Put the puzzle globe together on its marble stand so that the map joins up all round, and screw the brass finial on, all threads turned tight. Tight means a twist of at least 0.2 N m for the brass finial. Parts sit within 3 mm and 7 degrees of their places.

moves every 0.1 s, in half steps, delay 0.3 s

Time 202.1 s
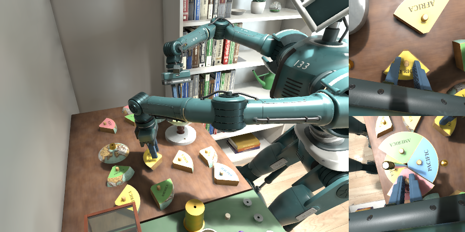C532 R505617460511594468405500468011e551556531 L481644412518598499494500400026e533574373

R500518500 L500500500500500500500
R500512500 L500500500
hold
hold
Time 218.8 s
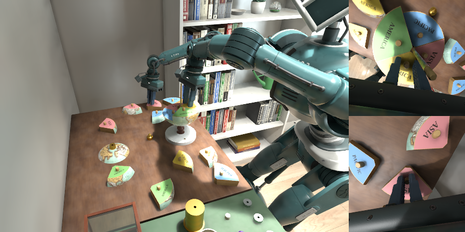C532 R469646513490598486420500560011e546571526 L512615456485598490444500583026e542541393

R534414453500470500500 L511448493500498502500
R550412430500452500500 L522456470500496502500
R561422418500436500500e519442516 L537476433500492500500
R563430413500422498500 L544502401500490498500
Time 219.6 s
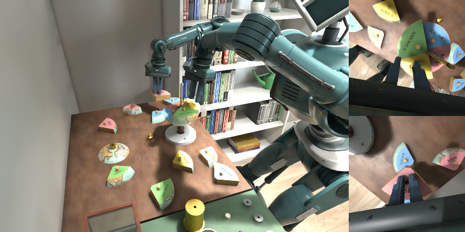C532 R482622496497598483401499516011e552555532 L519606444485598490440499580026e545531379

R557462410498444500500 L539552383498480500500e523498416
R548478422500462500500 L539556387498482498500e523506418
R533496436500480500500 L537560391500484498500e519520417
R517506457 L532564404500486500500e511542417
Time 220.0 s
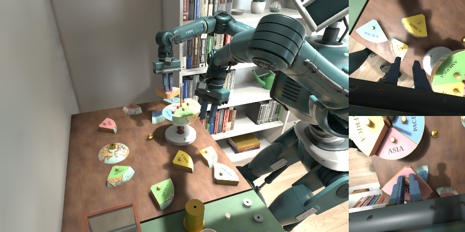C532 R495610478507599484408500460011e552549530 L528614419487598488430499572026e547529358

R508506481498498498500 L524566426498490500500e498570424
L516564451498494498500e490578445
R500500502500500500500 L508554477498496500500e487566467
L503536492500496500500e489546485
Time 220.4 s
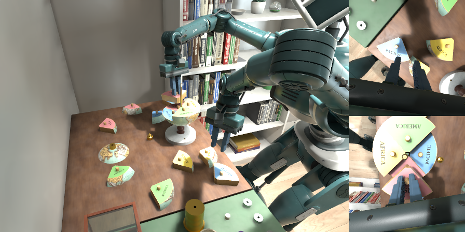C532 R503608465509599486417500444011e550547525 L536627396488599487422499563026e551533341

L500516500500498500500e494520494
Le498504500
hold
hold
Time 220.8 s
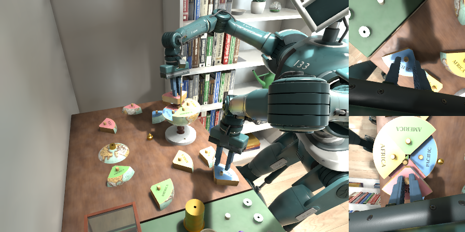C532 R503609464510598485417500444011e550547525 L538638389490599486420500560026e549547332

R503502490 L500510500
R507506483 L500520500e492524497
R509510483 L500526498e492534495
R507510489 L500524498e494534494
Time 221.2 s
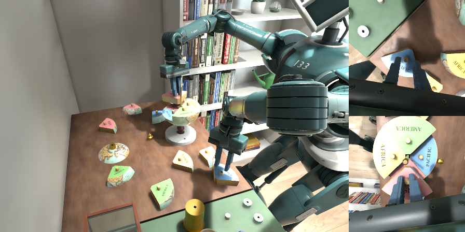C532 R503609464510598485417500444011e550547525 L538639390490599486420500560026e549547332

R502510494 L500520500e496530494
R500510498 L500516502e496526496
R500514500 L500512500e498522494
R500518500 L500508500500498500474e498520496
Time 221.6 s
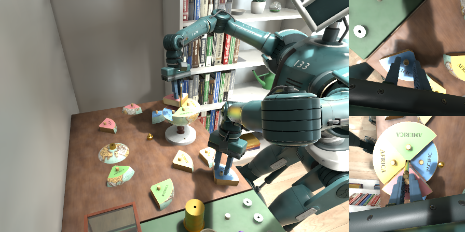C532 R505610461510598486417500444011e549548524 L538643389490598486420500560026e548553332

R500518500 Le500512496
R500518500 L500502500500500500500
R500512500
hold
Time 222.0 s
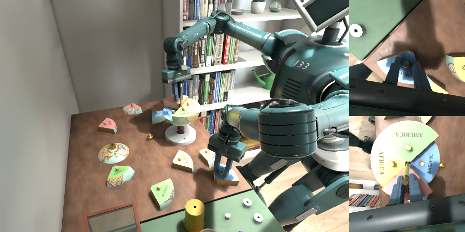C532 R505613461510598486417500444011e549549524 L538646389490598486420500559022e547558330

hold
R500504500500502500515
hold
hold
hold
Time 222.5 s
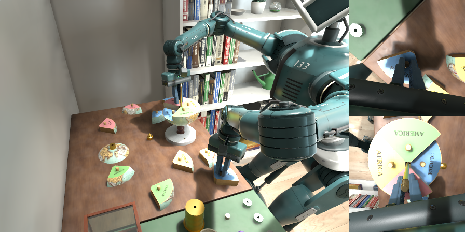C532 R505615461510598486417500444011e549550524 L538646389490598486419500559011e547559330

hold
hold
R500490502 L500486500500502500500
R498472502 L500460500500504500500
R495462512 L496430504500516500500
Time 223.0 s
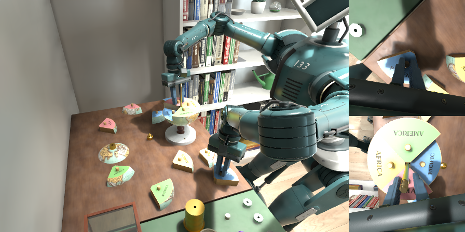C532 R505616461510598486417500445026e549550524 L538646389490598486419500559011e547558330

R492466527500502500500e513482511 L491410511500534500500
R488484555502508502500 L482406523500556500500
R485506583504514502500 L471414536500574500500e512456505
R486530605508522503500 L460430545500586500500e503468512
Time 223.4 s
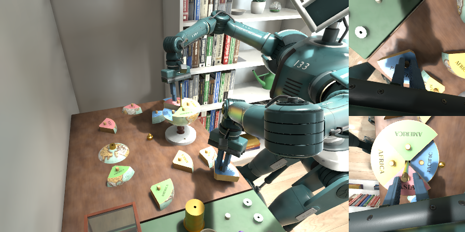C532 R505611462510598486417500444026e549548524 L538638390489598487423500563011e549554329

R485546613510528505500 L456446553500592500500e495482516
R489556615510532505500 L456458553502594500500e491496517
R489558613510534505500 L458464551502594500500e489500515
R491562612512534503500 L458466551502596502500e487504517
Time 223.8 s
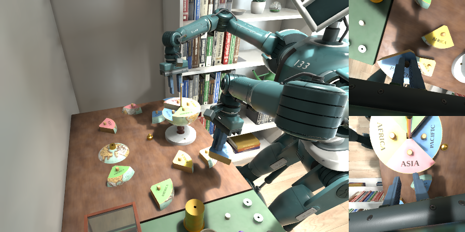C532 R502612477507599487412500453026e555548532 L532620396484598493462500592011e552546329

R492564608512532503500 L458470551502598502500e484508521
R492560598510526503500 L458472549500596500500
R493554584508522501500 L458474549500596500500
R495548566506516500500 L458474551502596502500
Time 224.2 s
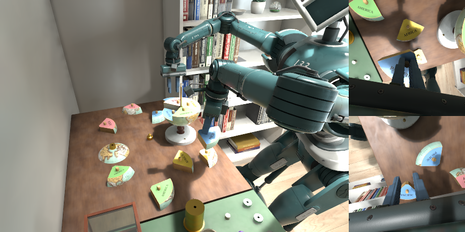C532 R499624501502600493403500475026e561553542 L523612407484599505529500596011e550545333

R496538546504510500500 L458478551502598502500
R498526526 L456478551500598502500
L454480555500596502500
L451482556502596500500e469512582
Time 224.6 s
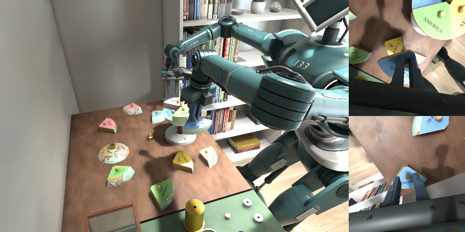C532 R498635519500600499400500492026e564558545 L514607418491599515583500556011e545548339

L451484558502596500500
L449486562502592502500
L447492566500584504500
L451502566500576502500
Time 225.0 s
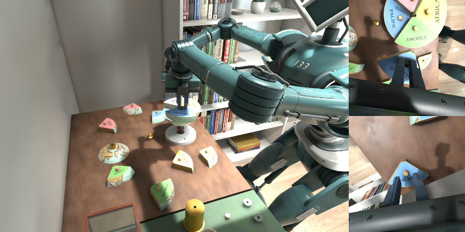C532 R497639522500600499400500493026e564560546 L505602429503598517599499490011e538552353

R500500500 L467524564500566502500
L490538553500550502500
L511540535500530502500
L519530518502514502500
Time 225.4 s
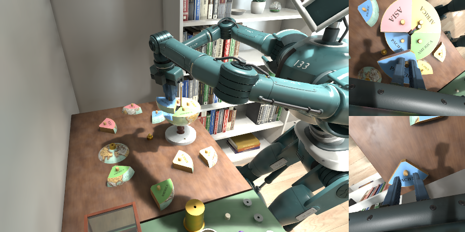C532 R497639522500600500400500493026e564560546 L494601442513598513575499434011e535556378

L512518505
hold
hold
hold
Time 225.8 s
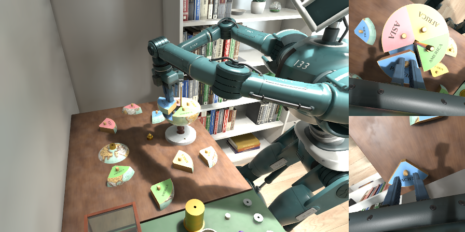C532 R497639522500600500400500493026e564560546 L495608450515598510556500417011e535560388

R502510500 L508502501
R502522500500502500500 L516504501
R502528500e498520502 L516506503500498500500
R502526498e498520502 L510506503
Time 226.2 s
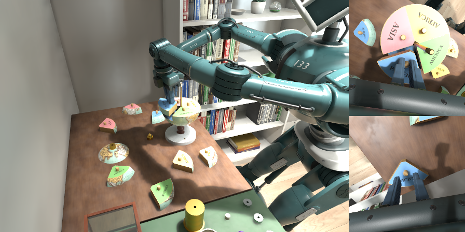C532 R497639522500600500400500493026e564560546 L495609450515598510556500417011e535560387

R502520500e500516502 L504510500
R500516500 L502512500
R500512500 L500514500
R500508500500500500474 L500516500
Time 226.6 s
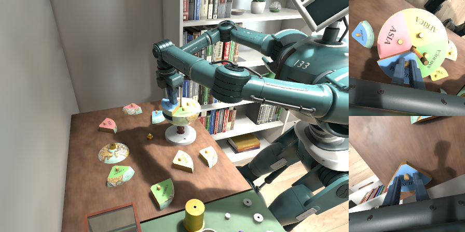C532 R498644522500600500400500494026e563563546 L498610451514598510557500418011e535561385

L500518500
L500518500
L500510500
hold
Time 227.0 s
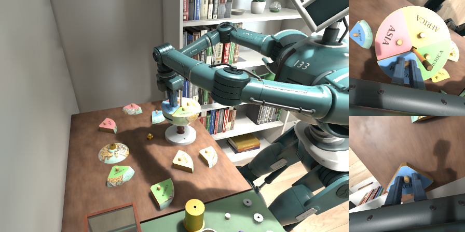C532 R498646522500600500400500494016e563564546 L498614451515598510557500418011e535562385

hold
L500506500500500500515
hold
hold
L500500498
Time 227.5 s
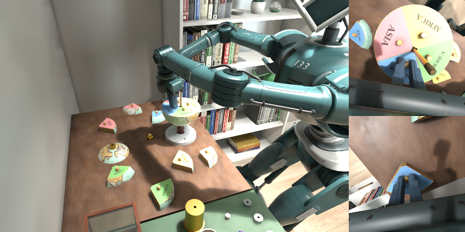C532 R498646522500600500400500494011e563564546 L498615451514598510557500418011e534563385

R500486500 L500490498
R500464498500498500500 L498472498
R499436488500492500500 L494456494500494500500
R496414470500480500500 L489448485502484498500
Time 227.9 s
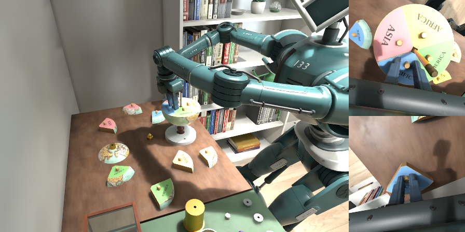C532 R498646522500600500400500494011e563564546 L498616451514598510557500418026e534564385

R492406445500464500500 L491458463502464496500
R490410423502448500500 L497476436504442494500
R489420409502436498500e473462464 L504496420509424493500
R489430407500428498500e467464457 L510510423511414493500e510496368
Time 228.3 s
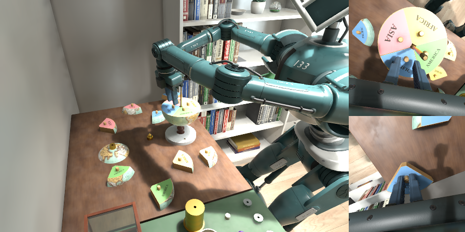C532 R498635519500600499401500487011e564560546 L497608450514598511561500421026e535560384

R489436409500424500500 L511520431510410495500
R489442411500422500500 L511526437510408495500
R489444407500420500500 L509530440512406497500
R489450405500420500500 L508534444512404499500
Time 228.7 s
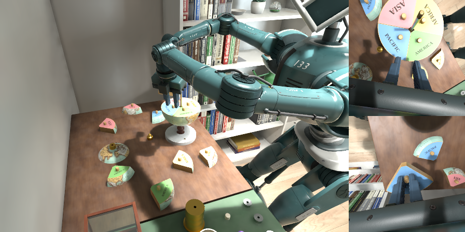C532 R495618502500600500416500446011e559552539 L498606435509597523592501460026e535558361

R490452403500420500500 L508536446512404503500
R488454401500422500500 L508540448510406505500
R488458395500426500500e464484419 L508546450510406505500
R489466389500434500500e469486413 L508554454508406507500
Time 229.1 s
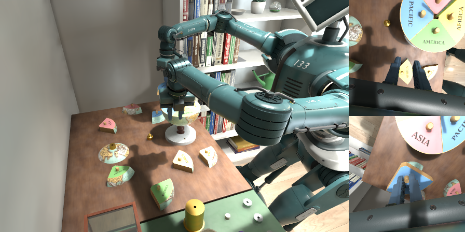C532 R493606483500600500458500409011e552548529 L500612422491594532597500526026e542559340

R498484400500444500500e474494424 L507562460506412506500
R512510421498458500500 L504570472505420508500
R524530456498474500500 L501570484503436508500
R529536486500486500500 L500560494502454506500e480528528
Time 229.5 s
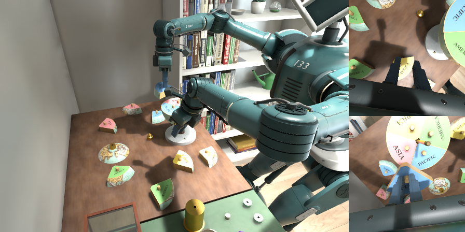C532 R491597461500600500510500401011e545545513 L501622412467591524559500581026e547559330

R524526502500494500500 L500538498500472502500
L500518500
hold
R500500500
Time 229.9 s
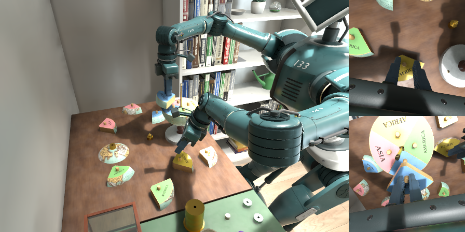C532 R495601450500600500532500405011e543547508 L502635408454588508517500599026e544565334

hold
R504502502 L500506500
R510502505 L500516498500498500500
R514504505 L500524498
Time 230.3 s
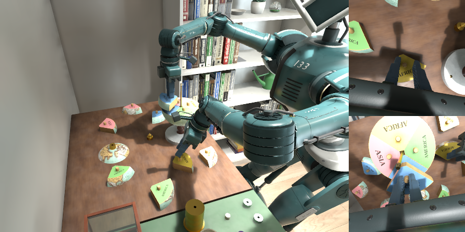C532 R497603451500600500533500405011e543548509 L502638408454588505512500599026e543566336

R510504505 L502524498
R506506502 L500522498
R504508500 L500520498
R502514500 L500516500
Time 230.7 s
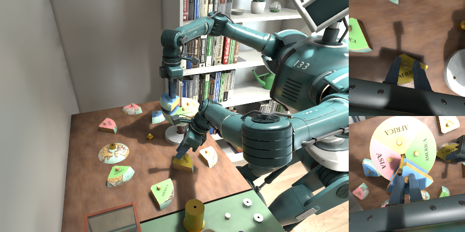C532 R499604451500600500533500405011e543548511 L502641408454588505511500599026e543567336

R500516500 L500508502
R500518500 L500504500500500500474
R500518500 L500502500
R500516500
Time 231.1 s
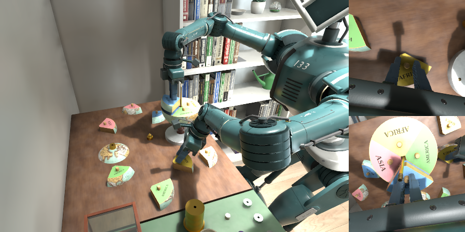C532 R499606452500600500533500405011e544548512 L502645407453588505511500599026e542570336

hold
hold
hold
hold
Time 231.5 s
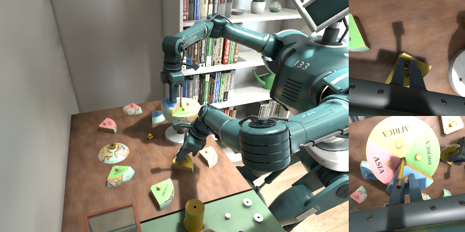C532 R499609452500600500533500405011e543550512 L502645408453588505511500599011e542570336

R500504500500500500515
hold
hold
hold
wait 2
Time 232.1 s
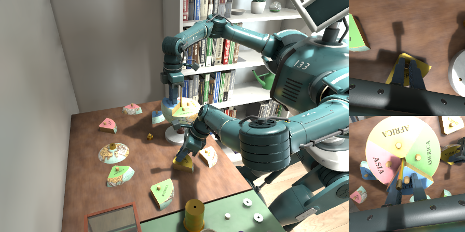C532 R499610452500600500533500405025e543550512 L502645408454588505511500599011e542570336

R500490500 L500486500
R500472500 L502464500
R497458508500508500500 L518440503e507462491
R496456522500522498500e511474507 L544424507e507452491
R497464544500542496500 L573424516500502500500e506458498
R497472562500564494500 L598434528e499462510
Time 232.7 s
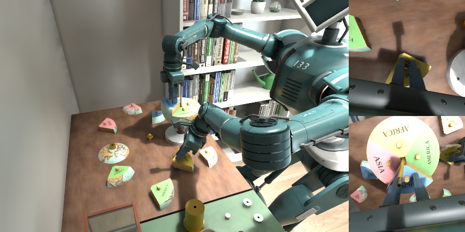C532 R499607452500600500532500405026e543549512 L502642408454588505511500599011e543569336

R501482570499582492500 L611446541500502500500e487466533
R501488570499592490500 L610450555498504500500e477464562
R501490564497594490500 L601450570e469462586
R501492558495596492500 L592452583500504498500e471464610
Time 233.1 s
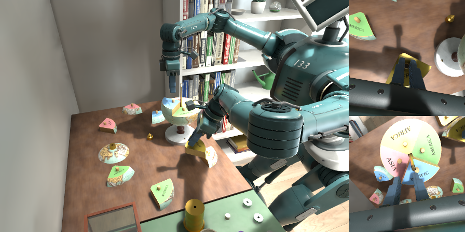C532 R498599459503600500505500400026e546545516 L516627411453588506512500599011e544560335

R502490556494598494500 L577450596500504498500e478462625
R504492554494598494500 L558450607500504500500e488466627
R502494552492598495500 L525450610500504500500e499472614
R502494552490598497500 L486448607e505478589
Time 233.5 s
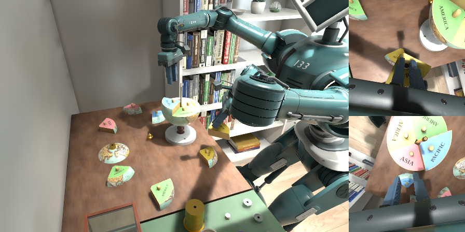C532 R499597473508600494441499419026e551544525 L537617425453588507514500599011e538552352

R502492552490598499500 L442452594502504500500
R502492552490598499500 L408462571502504500500
R502494552492598501500e551494544 L394474546
R502494554492596503500e553492540 L398488524
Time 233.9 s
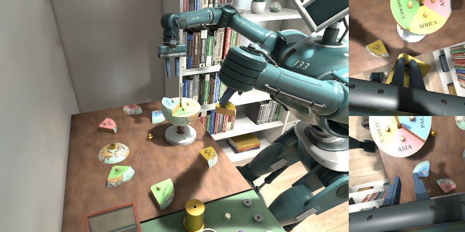C532 R499596484503599484403499477026e559543535 L543606447454588507516501599011e537546376

R504492556492596505500e553494538 L417502508502502502500
R503494560492598505500e553498536 L436510495
R503494564493592508500 L461510491
R503496568495586508500e540516529 L483506493
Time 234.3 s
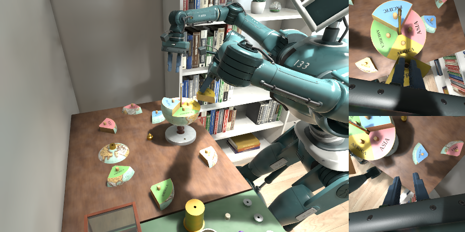C532 R500594495489597480411499545026e569542544 L524600458455589508518500598011e537547380

R505500567498572506500e534522527 L494502498
R504506556498554504500
R503506538500532502500
R501504518500514500500
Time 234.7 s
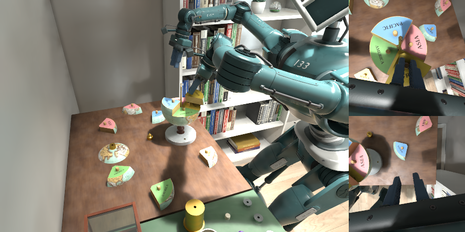C532 R500593508473596488458500591026e580543551 L515602457454588509519500598011e536549378

hold
hold
hold
L492502499
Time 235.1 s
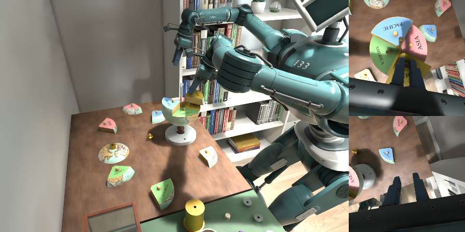C532 R501594516470595495483500599026e583546554 L514602457454588509519500598011e536549377

L484504497500502500500
L484506497
L490504497
L496506500
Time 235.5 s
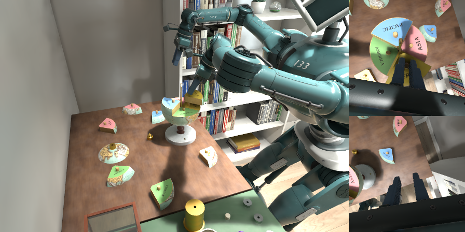C532 R501594516470595495484500599026e583546554 L513602457454588509519500598011e536549377

L498510500
L500516500
L500518500
L500518500
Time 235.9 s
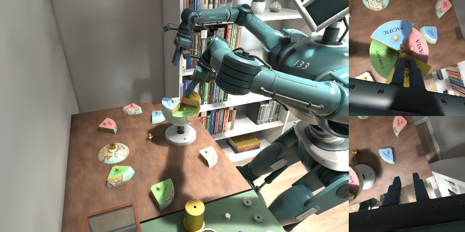C532 R501594516470595495483500599026e583546554 L511604456454588509519500598011e536550377

L500518500
hold
hold
hold
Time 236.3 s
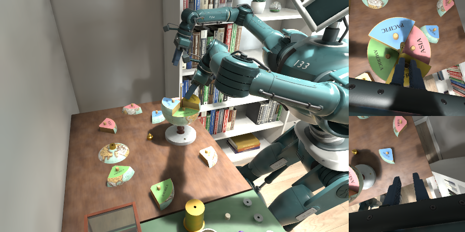C532 R501594516470595495483500599026e583546554 L511607456454588509519500598011e536552377

L502506500500500500515
hold
hold
hold
hold
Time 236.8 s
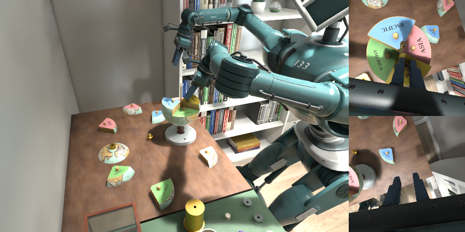C532 R501594516470595495483500599026e583546554 L511608456454588509519500598016e535553377

hold
L500490498
L504472496
L509456489500504498500
L512450477500510496500
L506452448498520494500
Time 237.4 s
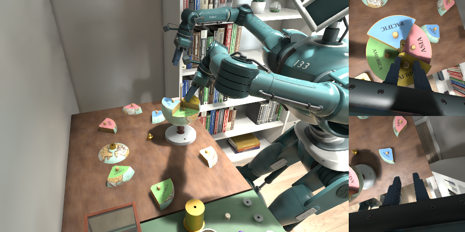C532 R501594516470595495483500599026e583546554 L512608456454588509519500598026e535553377

L495456415497534490500
L486464393495544488500
L485474390493546487500
L485486409493538489500
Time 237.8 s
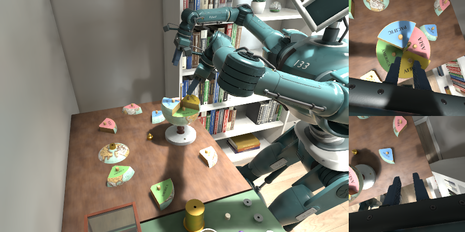C532 R501594517470595495483500599026e583546554 L513598451457589512527500596026e537549369

L487498433495526492500
L493504459496514496500
L497504482
hold
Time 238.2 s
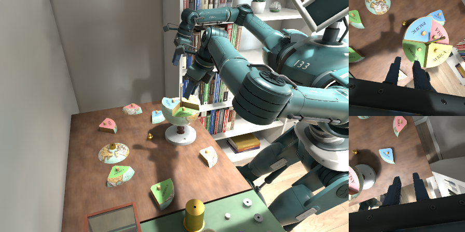C532 R501594516470595495483500599026e583546554 L511592430469593520554500584026e541551346

hold
hold
B500500504
B500500516
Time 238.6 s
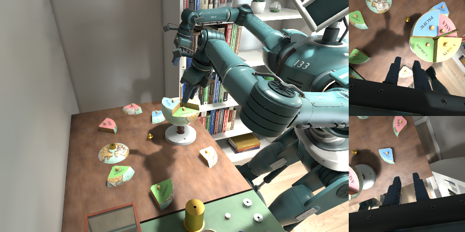C532 R501594516470595495483500599026e583546554 L510593424472594520559500581026e542553341

B500499534
B500499550
B501499562
B501499567
B501498568
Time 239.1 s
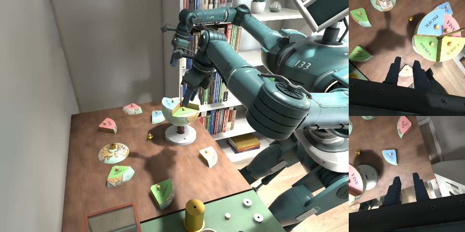C532 R497594511470595493479500598026e578546552 L510593419471594519555500583026e546553338

B500499563
B500499554
B500499539
B500499522
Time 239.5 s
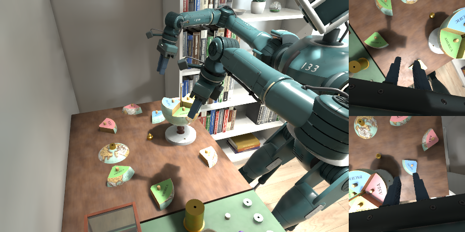C532 R484594486472595488461500592026e555546542 L514593398468594513539500592026e565553325

hold
hold
hold
hold
